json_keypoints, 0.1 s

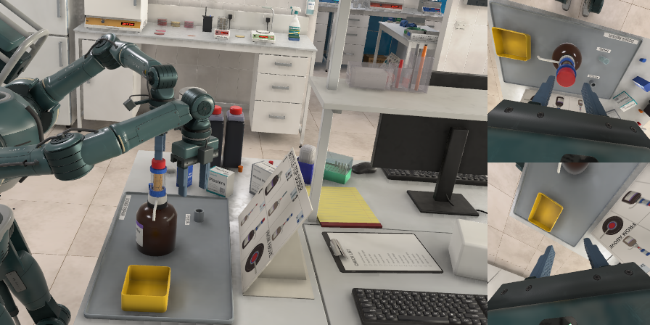R 581 -211 305, 0 0 -100, 68 73 0, 57. L 477 -3 305, 0 1 -100, 0 100 1, 53. Base. Camera 629 -1419 891, 5 92 -39, 100 -2 9
{"right": {"points": [580.9, -210.7, 424.8, 555.2, -239.4, 304.8, 607.3, -183.2, 304.7]}, "left": {"points": [477.5, -4.3, 425.5, 477.1, 32.9, 305.7, 477.1, -39.7, 305.2]}, "base": [0.0, 0.0, 0.000]}

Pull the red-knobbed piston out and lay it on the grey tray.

{"right": {"points": [580.6, -210.9, 424.2, 555.0, -239.5, 304.2, 607.1, -183.2, 304.2]}, "left": {"points": [475.5, -10.3, 421.5, 475.0, 26.9, 301.7, 475.1, -45.7, 301.2]}}
